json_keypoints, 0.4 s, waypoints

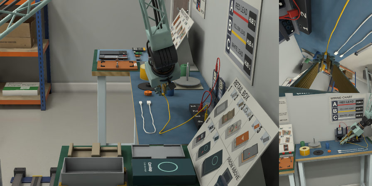R 682 638 82, 10 75 -66, -95 -13 -29, 11. Camera 446 -1164 738, 7 93 -35, 100 -7 2
{"arm": {"points": [669.6, 548.9, 161.5, 696.4, 640.3, 86.9, 667.0, 636.5, 78.0]}}

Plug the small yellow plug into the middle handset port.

{"arm": {"points": [685.0, 537.4, 222.1, 721.0, 612.6, 135.2, 705.9, 604.8, 124.5]}}
